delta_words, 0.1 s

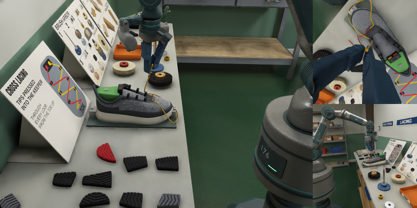R -15 470 951, -2 100 1, -86 -1 -51, 3. Base. Camera 1502, 1 54 84, 100 -2 0

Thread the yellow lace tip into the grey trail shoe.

R right 18 up 29 near 18 ccw 21 close 3 B500500500
